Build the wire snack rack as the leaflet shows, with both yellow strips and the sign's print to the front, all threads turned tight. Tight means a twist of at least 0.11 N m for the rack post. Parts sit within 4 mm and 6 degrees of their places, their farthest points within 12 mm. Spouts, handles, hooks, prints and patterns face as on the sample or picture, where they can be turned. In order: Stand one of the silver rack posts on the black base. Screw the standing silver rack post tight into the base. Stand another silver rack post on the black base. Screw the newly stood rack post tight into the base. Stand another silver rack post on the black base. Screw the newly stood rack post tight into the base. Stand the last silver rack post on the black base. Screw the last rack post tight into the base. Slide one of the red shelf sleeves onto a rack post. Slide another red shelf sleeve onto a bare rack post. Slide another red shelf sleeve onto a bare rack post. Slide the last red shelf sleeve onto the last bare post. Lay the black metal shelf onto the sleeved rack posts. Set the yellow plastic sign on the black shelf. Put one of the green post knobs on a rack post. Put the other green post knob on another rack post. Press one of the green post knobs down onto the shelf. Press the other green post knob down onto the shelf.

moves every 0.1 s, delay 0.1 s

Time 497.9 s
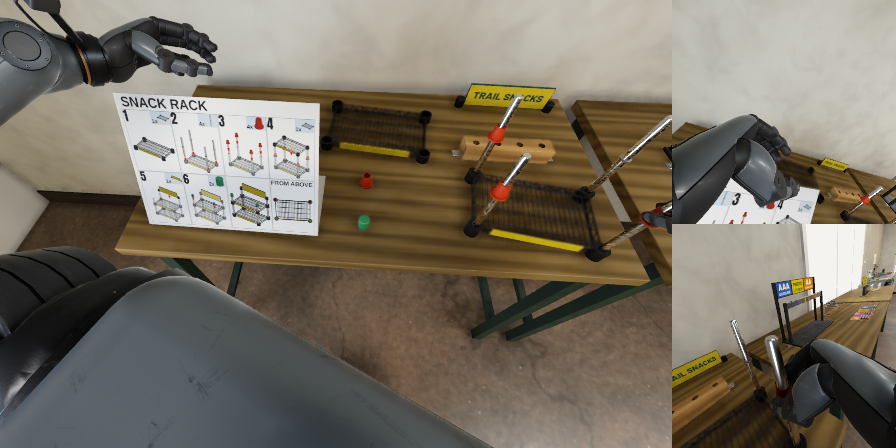C558 R651620328480567571594492534017t517528623i525560625m506565624r486543556e615583200 L447570370591541508509500400033t517478624i526429625m506429624r487460567e380559257

R500500500 L509508509497504513500t500506500i501494500m500494500e498494519
L515513514495506520500e500492535
L519518518494508525500e502491544
L522520521494509530500e506481553
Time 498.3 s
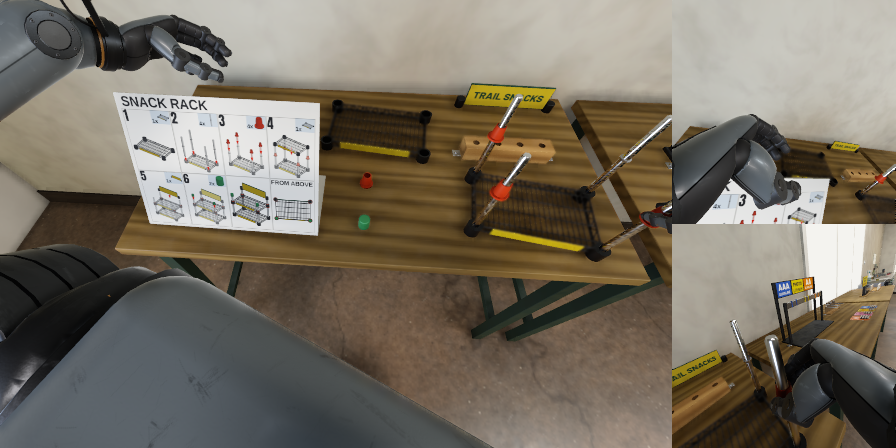C558 R651620328480567571594492534017t517528623i525560625m506565624r486543556e615583200 L453577375577564496500494400044t517483624i526423625m506423624r487460567e380556270

L523522522494509531500e511465555
L521525516494508527500e515461548
L516528509495506521500e516465535
L509527502498504513500
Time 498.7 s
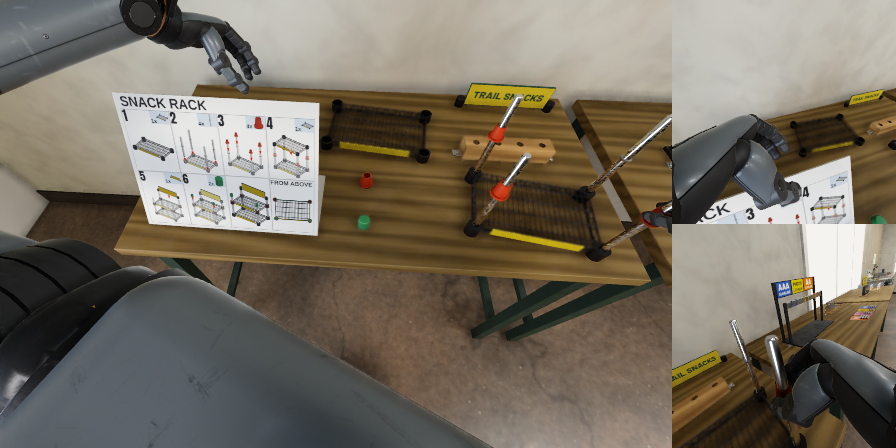C558 R651620328480567571594492534017t517528623i525560625m506565624r486543556e615583200 L460589381545587481491483402044t517483624i526423625m506423624r487460567e386540290

L503524496
L499519494500500501500
L498515495t500496500i500503500m500502500e497509497
L500508497t500494500i500505500m500505500
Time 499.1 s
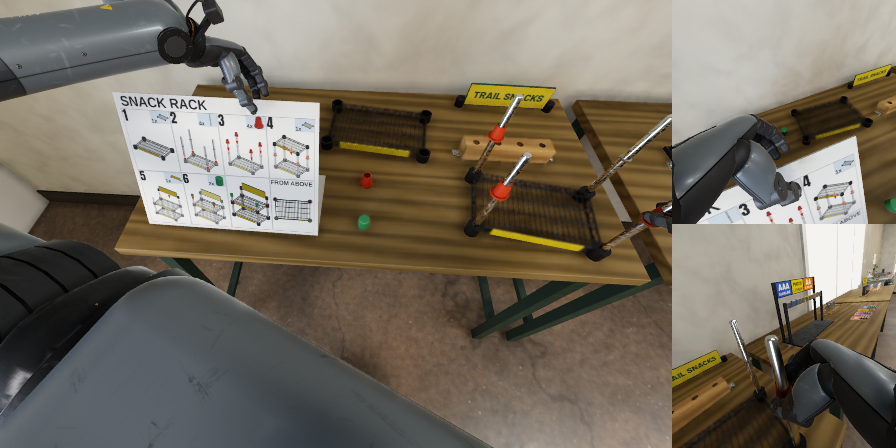C558 R651620328480567571594492534017t517528623i525560625m506565624r486543556e615583200 L460597380540589480491482402044t517483624i526423625m506423624r487460567e387539292

Li500505500
Lt500496500i500505500m500505500
Lt500496500i500505500m500505500
Lt500496500i500505500m500505500
